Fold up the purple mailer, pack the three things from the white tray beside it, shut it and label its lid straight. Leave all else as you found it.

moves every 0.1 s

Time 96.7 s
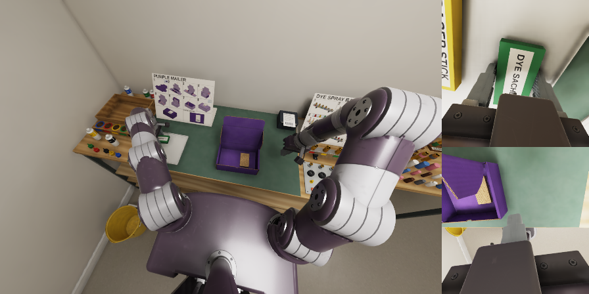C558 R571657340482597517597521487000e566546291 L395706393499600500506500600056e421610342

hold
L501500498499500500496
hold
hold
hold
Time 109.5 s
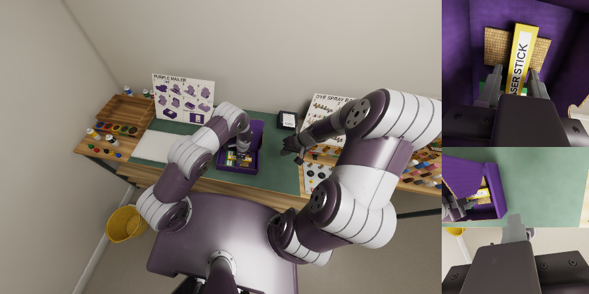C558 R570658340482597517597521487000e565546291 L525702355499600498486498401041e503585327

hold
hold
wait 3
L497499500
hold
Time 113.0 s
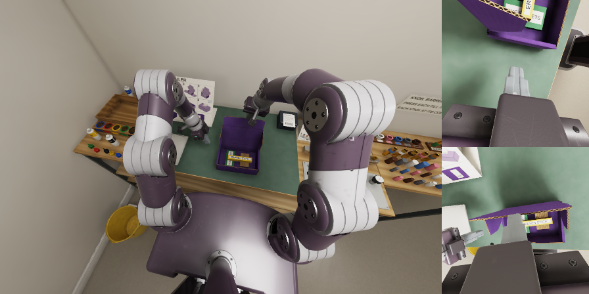C558 R528631373485592536597521487000e545542292 L479670364534594494487498401000e459559328

R499514501
R500512499
R499510490498500501500
R497512478493499504500
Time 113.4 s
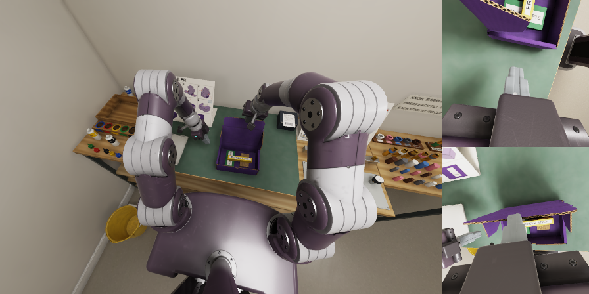C558 R527635371484592535597522487000e544544294 L479671364534594494487498401000e458560328

R496520468490498505500
R496532465489497505500
R496540469489497504500 L502500512501500499500
R498537477490498503500 L505500532504499498500
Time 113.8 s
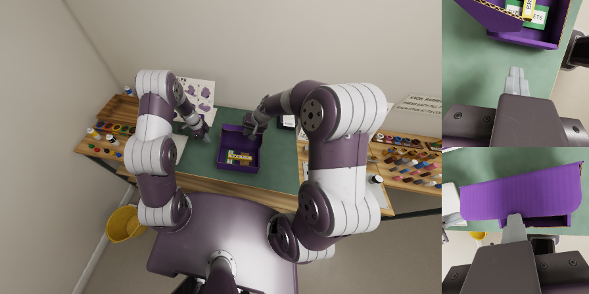C558 R525646359476595522596527487000e545544295 L480670368535594495487500401000e459560330

R498531479492499503500 L508500544506498497500
R497525476494499503500 L511500546506497497500
R497520473496499503500 L520501536505498496500
R497517473498499502500 L533502520502499496500
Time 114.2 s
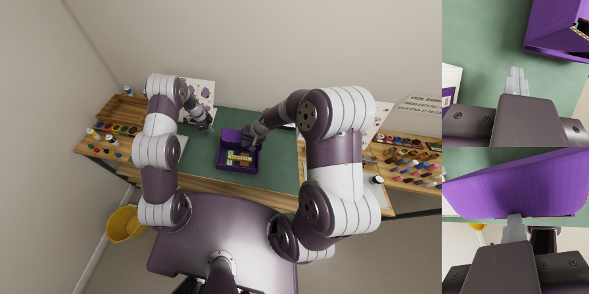C558 R524656349472595515594530486000e546548296 L486671384539592502490507401000e460567335

R497517475 L543504505499500495500
R498517477500500501500e498503500 L547505494498501495500
R498517479e499505500 L547505488497501496500
R498517480500500501500e499506501 L547505486496501496500
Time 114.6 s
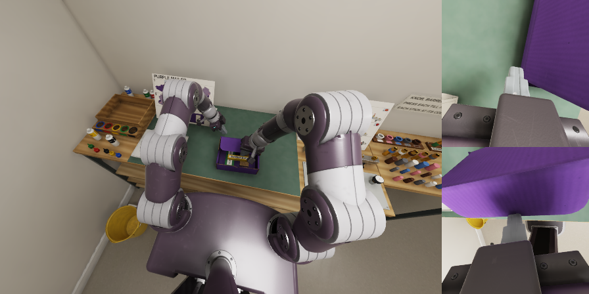C558 R523663340471594515594531487000e545549295 L505673383544590498488503401000e469571337

R499514484e500508500 L537503488496501496500e513507501
R500507491500500501500e500505500 L519501493e509503502
hold
hold
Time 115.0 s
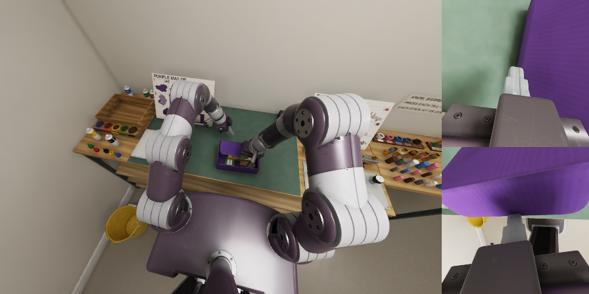C558 R522665337470594515594532487000e545550295 L513674381547588495488501401000e474573337

hold
hold
L500498499
L500498498
L500498498
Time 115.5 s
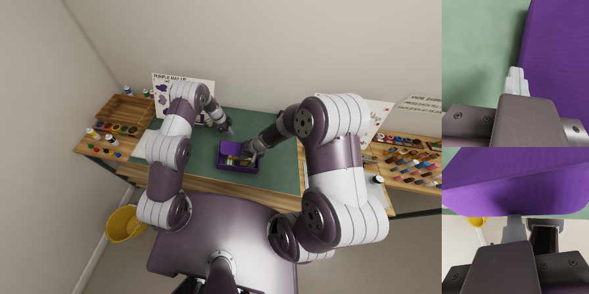C558 R523665337470594515594532487000e545550295 L513674380547588495488501401000e474573337

hold
hold
hold
L513505491499501500500
L525510483
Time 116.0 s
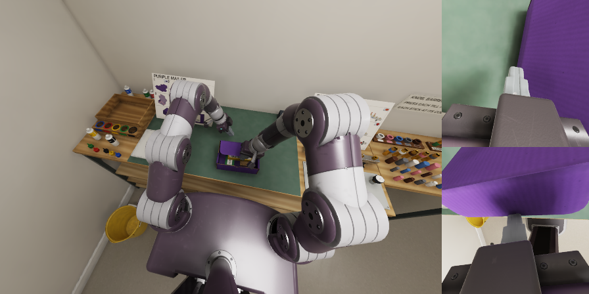C558 R523665337470594515594532487000e545550295 L515674379547588494487500401000e475573337

L525512480498501500500
R500501499 L517511483
R499507498500500501500 L508508488
R499513497500500502500 L501504492
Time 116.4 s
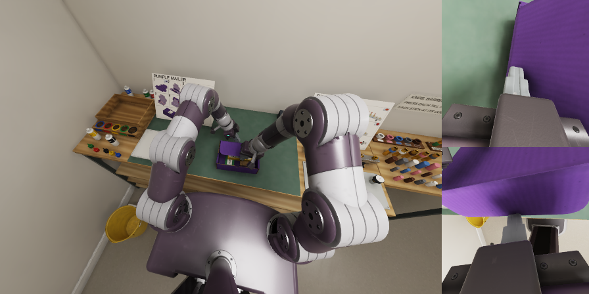C558 R522666337469594515594533487000e544551295 L522679373547588492486498401000e480575336

R499516499 L499503494
R500516502 L500503495
R501513505 L500502495
R501511506 L500502496
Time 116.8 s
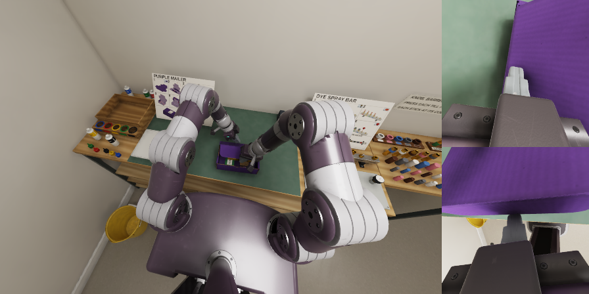C558 R522673338468594514593534487000e545557299 L522680372547588493486499401000e480575336

R501508505501500500500 L500503496
R501507503502500499500 L499503495
R500509499 L499505494
R499512496 L499506493
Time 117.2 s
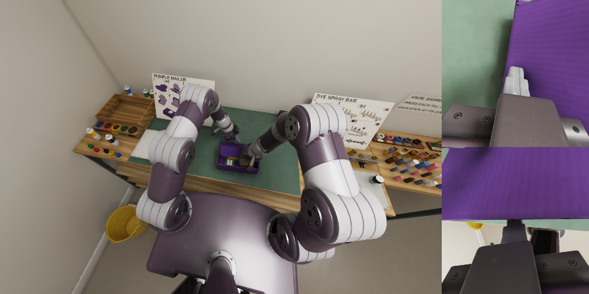C558 R523677339468594516593534487000e545560300 L522680371547588493487499401000e480575335

R499514494502501500500 L499507493
R500515494 L499507494
R500516494502501500500 L500506495
R499515494502501500500 L500506495
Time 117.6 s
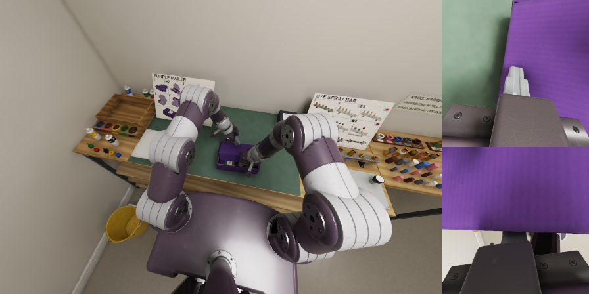C558 R522684337468593518593534487000e544566299 L522682370547588493486499401000e481575336

R499509496 L500505496
R500502498
R501499499501500500500
hold
